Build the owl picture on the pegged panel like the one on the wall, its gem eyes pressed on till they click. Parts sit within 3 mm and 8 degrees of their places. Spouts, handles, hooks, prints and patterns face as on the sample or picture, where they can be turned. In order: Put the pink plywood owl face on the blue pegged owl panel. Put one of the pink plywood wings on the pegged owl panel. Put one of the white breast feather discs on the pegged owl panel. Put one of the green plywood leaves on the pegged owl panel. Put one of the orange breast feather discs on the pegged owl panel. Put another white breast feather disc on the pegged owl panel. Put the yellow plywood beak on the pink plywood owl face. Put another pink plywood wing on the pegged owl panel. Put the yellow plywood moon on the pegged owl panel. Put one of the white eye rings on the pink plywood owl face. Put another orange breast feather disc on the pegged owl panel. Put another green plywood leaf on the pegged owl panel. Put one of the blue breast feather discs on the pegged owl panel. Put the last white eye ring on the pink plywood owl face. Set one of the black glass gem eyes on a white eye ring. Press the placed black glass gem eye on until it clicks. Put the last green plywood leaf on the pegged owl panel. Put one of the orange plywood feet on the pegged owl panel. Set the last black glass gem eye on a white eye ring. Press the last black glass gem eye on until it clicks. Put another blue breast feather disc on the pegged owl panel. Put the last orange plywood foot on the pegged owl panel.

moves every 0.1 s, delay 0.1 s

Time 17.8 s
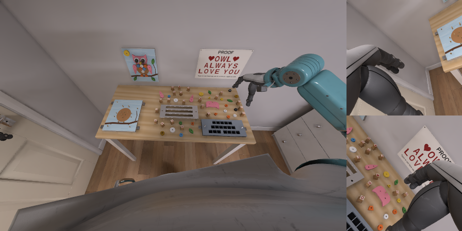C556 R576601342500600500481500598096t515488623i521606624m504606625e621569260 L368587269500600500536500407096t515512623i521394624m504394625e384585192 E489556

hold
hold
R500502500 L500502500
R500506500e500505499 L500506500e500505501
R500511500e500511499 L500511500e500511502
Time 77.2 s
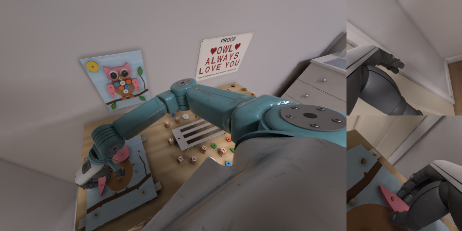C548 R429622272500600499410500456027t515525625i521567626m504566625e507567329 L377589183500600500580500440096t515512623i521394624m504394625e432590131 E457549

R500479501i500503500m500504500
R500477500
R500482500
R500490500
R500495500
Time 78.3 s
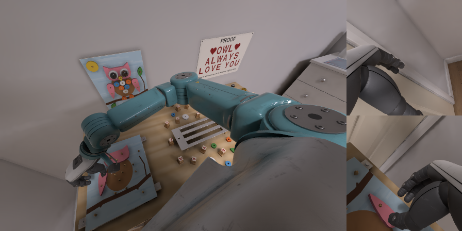C548 R429611272500600499410500456033t515523625i521571626m504571626e506562331 L377589183500600500580500440096t515512623i521394624m504394625e432590131 E457549

B488490452
B485488441
B484487436
B484487436
B485488441
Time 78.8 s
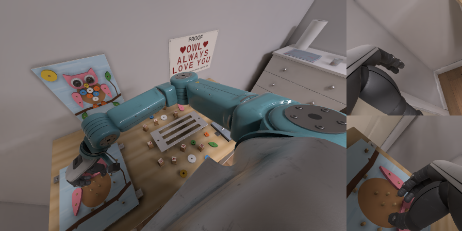C548 R429611272500600499410500456033t515523625i521571626m504571626e506562330 L377589183500600500580500440096t515512623i521394624m504394625e432590131 E457549

B488490451
B491493465
B496497482
hold
hold
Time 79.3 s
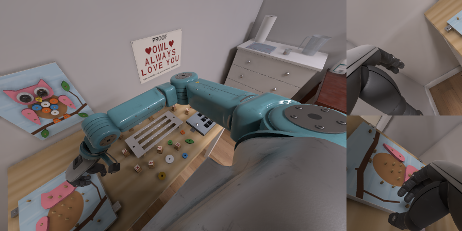C548 R429611272500600499410499456033t515523625i521571626m504571626e506562330 L377589183500600500580500440096t515512623i521394624m504394625e432590131 E457549

hold
hold
hold
hold
E503500
E521498
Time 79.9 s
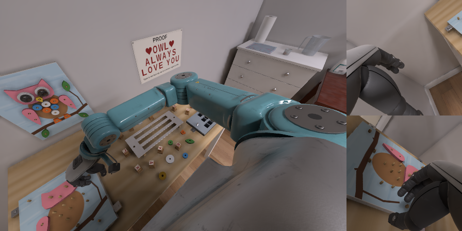C548 R429611272500600499410500456033t515523625i521571626m504571626e506562330 L377589183500600500580500440096t515512623i521394624m504394625e432590131 E457549

E552496
E584493
E603491
E604491
E585493
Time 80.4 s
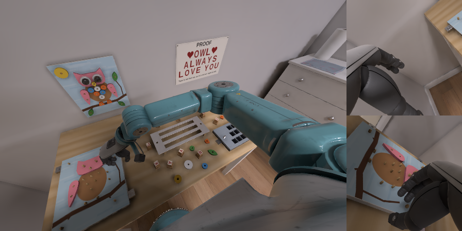C547 R449612292500600499400500490033t515523625i521571626m504571626e542563320 L369590227500600500554500416096t515512623i521394624m504394625e402591159 E478547

E553496
hold
hold
hold
hold
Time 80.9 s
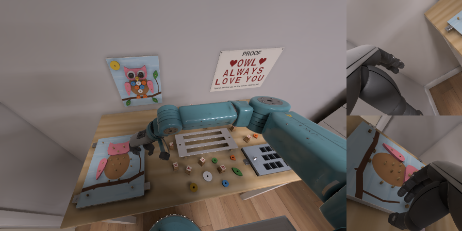C546 R466612301500600499401500514033t515523625i521571626m504571626e563563306 L373590258500600500532500405096t515512623i521394624m504394625e389591183 E491546

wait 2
R508500501500502500500i500499500m500499500
R518500503500504500500
R531500506500507500500
R542500509500510500500t500501500
R552500510500513500500
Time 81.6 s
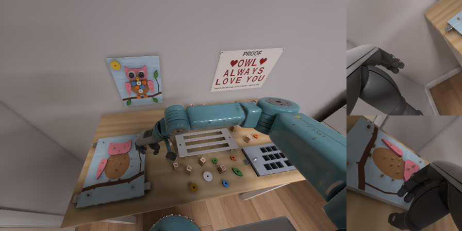C546 R476612303499600500402500522032t515523625i521570626m504570625e575563303 L373590258500600500532500405096t515512623i521394624m504394625e389591183 E491546

R558500511500514500500
R561500512500515500500e556491475
R561500512500515499500
R561500511499514499500
R561500512500514500500
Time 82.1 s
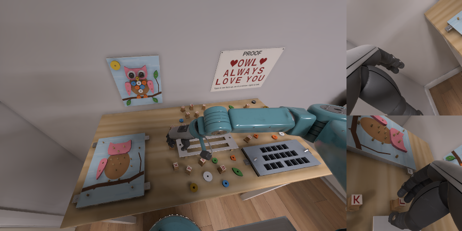C546 R504612308499600500411499545031t515524625i521570626m504570625e599560293 L373590258500600500532500405096t515512623i521394624m504394625e389591183 E491546

R562501512500515500500
R561501512500515499500
R561500512499515499500
R561500512500515499500
R561500512500515500500
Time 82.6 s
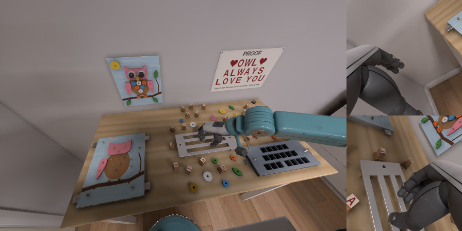C546 R536612315499600500426500567031t515524625i521570626m504570625e621553270 L373590258500600500532500405096t515512623i521394624m504394625e389591183 E491546

R561500512500515500500
R561500512500515499500
R561500511500514499500
R561500512500514500500
R562500512500515500500
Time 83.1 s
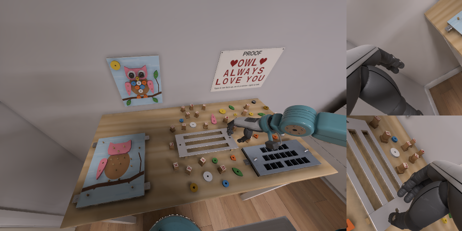C546 R569612321500600500446500584031t515524625i521570626m504570625e630543250 L373590258500600500532500405096t515512623i521394624m504394625e389591183 E491546

R562500512500515499500
R561500512500515499500e502495486
R561500512500515500500e501499490
R561500512500515500500e501500492
R561500512500515499500
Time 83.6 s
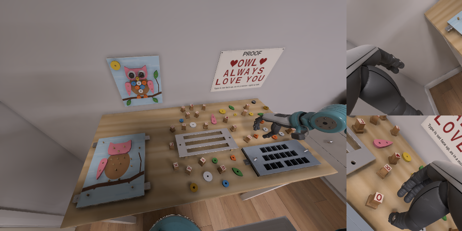C546 R601612327499600500471500596031t515524625i521570626m504570625e631539240 L373590258500600500532500405096t515512623i521394624m504394625e389591183 E491546

R561500512500515499500
R559500511500514499500
R555501511500513499500
R543507508500510499500
R529512505501507499500
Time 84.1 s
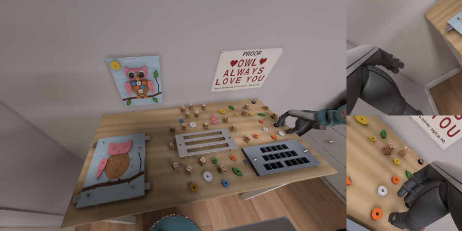C546 R633613333499600500497500600031t515524625i521570626m504570625e631540242 L373590258500600500532500405096t515512623i521394624m504394625e389591183 E491546

R514512503501504499500
R505509501
R500505500
R499502500
hold
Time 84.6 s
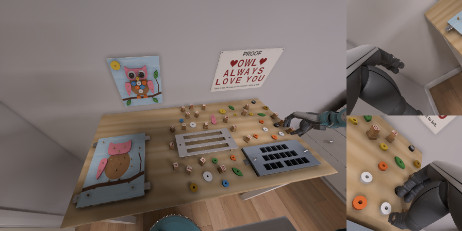C546 R641617335500600500504500600031t515524625i521570626m504570625e630542245 L373590258500600500532500405096t515512623i521394624m504394625e389591183 E491546

hold
hold
hold
R499500500
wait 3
R499507503
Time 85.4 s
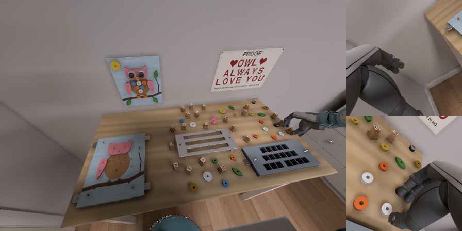C546 R640618335500600500504500600031t515524625i521570626m504570625e630542245 L373590258500600500532500405096t515512623i521394624m504394625e389591183 E491546

R498514506
R499522505
R500525502
R500520501
R499512501
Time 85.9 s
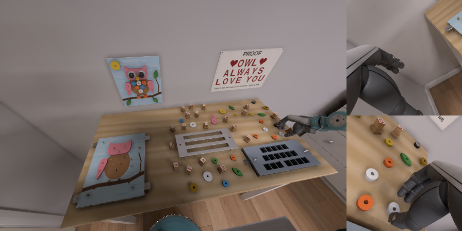C546 R640627336500600500504500600031t515524625i521570626m504570625e629545250 L373590258500600500532500405096t515512623i521394624m504394625e389591183 E491546

R500505500
hold
hold
Rt500503500i500496500m500497500
Rt500505500i500494500m500495500
Ri500494500m500495500
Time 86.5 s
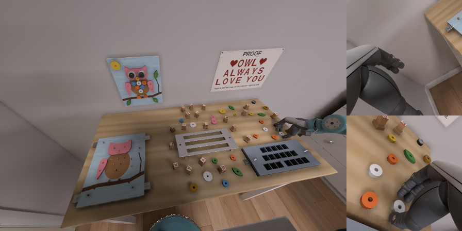C546 R640628337500600500504500600030t515525624i521569626m504569625e629546251 L373590258500600500532500405096t515512623i521394624m504394625e389591183 E491546

R500501500500500501500t500506500i500494500m500494500
Rt500506500i500494500m500494500
Rt500506500i500494500m500494500
Rt501503499i500498499m500499499
R500502500t501508497i499496498m500498498
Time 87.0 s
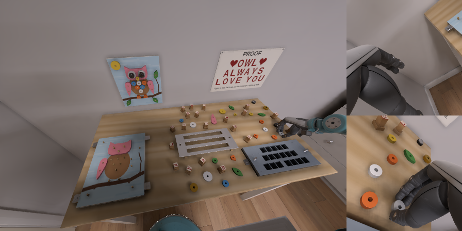C546 R640628337500600500504500600019t515528625i521561626m504562626e629546251 L373590258500600500532500405096t515512623i521394624m504394625e389591183 E491546

Rt501513496i499493497m501497498
Rt501516495i499491497m501496498
Rt501515496
hold
hold
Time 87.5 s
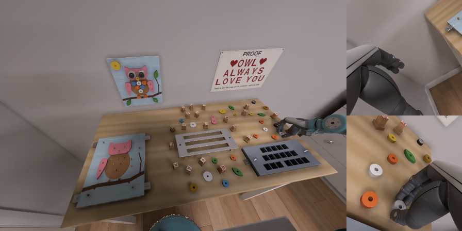C546 R640629336500600500504500600017t515530624i521561625m504562625e629546251 L373590258500600500532500405096t515512623i521394624m504394625e389591183 E491546

R500493500
R498483500
R489472498500498500500t501512497i500493498
R478465495500495500500t501510498i500494498m500497499
R462470491500492500500
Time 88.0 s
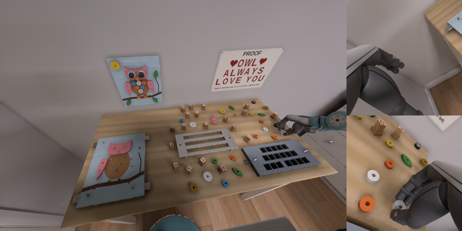C546 R638622336500600500503500600017t515530624i521561625m504562625e630543248 L373590258500600500532500405096t515512623i521394624m504394625e389591183 E491546

R448479488500489500500t501511497i499493498m500496499
R441490486500487500500t501513497i499492498
R439497485500487500500t501514496i499491497m500495498e501500493
R438500485499487501500
R438500486499487501500
